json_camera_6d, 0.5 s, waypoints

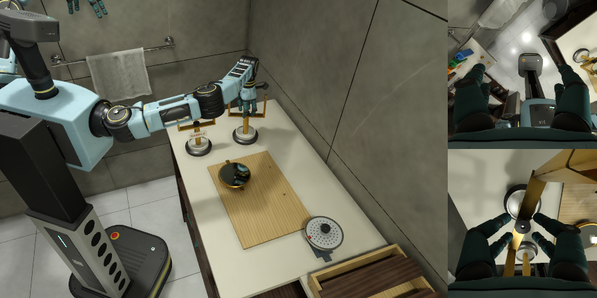R 97 -165 1359, 1 71 70, 27 67 -69, 33, tips 19 -25 131, 19 24 131, -19 24 131, -19 -25 131. L -538 -545 1236, 1 71 70, 94 22 -24, 112, tips 19 66 131, 19 -66 131, -19 -66 131, -19 66 131. Base. Camera 986, -1 -71 -70
{"right": {"position": [0.097, -0.165, 1.359], "rotation": [0.964, -0.193, 0.184, 0.267, 0.672, -0.691], "gripper": 0.033, "thumb": [0.019, -0.025, 0.131], "index": [0.019, 0.024, 0.131], "middle": [-0.019, 0.024, 0.131], "ring": [-0.019, -0.025, 0.131]}, "left": {"position": [-0.538, -0.545, 1.236], "rotation": [0.328, -0.664, 0.672, 0.945, 0.223, -0.240], "gripper": 0.112, "thumb": [0.019, 0.066, 0.131], "index": [0.019, -0.066, 0.131], "middle": [-0.019, -0.066, 0.131], "ring": [-0.019, 0.066, 0.131]}, "base": [0.000, 0.000, 0.000]}

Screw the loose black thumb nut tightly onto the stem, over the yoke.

{"right": {"position": [0.093, -0.154, 1.347], "rotation": [0.329, -0.663, 0.673, 0.944, 0.223, -0.242], "gripper": 0.033, "thumb": [0.019, -0.025, 0.131], "index": [0.019, 0.025, 0.131], "middle": [-0.019, 0.024, 0.131], "ring": [-0.019, -0.025, 0.131]}, "left": {"position": [-0.538, -0.545, 1.236], "rotation": [0.328, -0.663, 0.673, 0.945, 0.224, -0.240], "gripper": 0.112, "thumb": [0.019, 0.066, 0.131], "index": [0.019, -0.066, 0.131], "middle": [-0.019, -0.066, 0.131], "ring": [-0.019, 0.066, 0.131]}, "base": [0.000, 0.000, 0.000]}
